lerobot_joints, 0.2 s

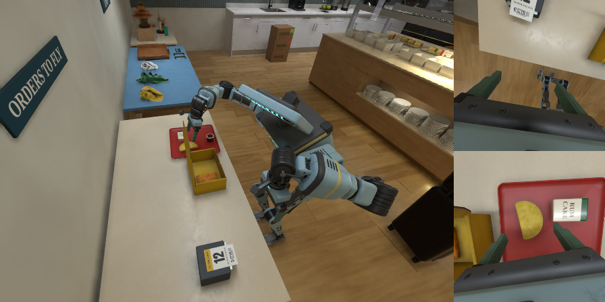R joints 138 50 -91 100 -90 85 -137, 583 -263 103, 29 5 -95, 13 -99 -1, 94. L joints 20 124 38 100 127 -103 30, 414 393 263, 0 0 -100, 0 -100 0, 110. Torso joints 320. Base. Camera 712 734 893, -25 -69 -68, -95 30 5
{"right_j1.pos": 137.5, "right_j2.pos": 50.2, "right_j3.pos": -91.3, "right_j4.pos": 100.2, "right_j5.pos": -90.4, "right_j6.pos": 85.2, "right_j7.pos": -137.4, "right_grip.pos": 85, "left_j1.pos": 20.0, "left_j2.pos": 123.7, "left_j3.pos": 38.3, "left_j4.pos": 99.9, "left_j5.pos": 127.3, "left_j6.pos": -103.4, "left_j7.pos": 29.7, "left_grip.pos": 100, "t1.pos": 319.9, "forward.pos": 0.0, "left.pos": 0.0, "turn_left.pos": 0.0}

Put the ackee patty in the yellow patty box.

{"right_j1.pos": 137.1, "right_j2.pos": 50.1, "right_j3.pos": -91.3, "right_j4.pos": 99.5, "right_j5.pos": -90.7, "right_j6.pos": 84.7, "right_j7.pos": -138.2, "right_grip.pos": 85, "left_j1.pos": 20.0, "left_j2.pos": 123.7, "left_j3.pos": 38.3, "left_j4.pos": 99.8, "left_j5.pos": 127.3, "left_j6.pos": -103.4, "left_j7.pos": 29.7, "left_grip.pos": 100, "t1.pos": 320.0, "forward.pos": 0.1, "left.pos": 0.2, "turn_left.pos": 0.0}
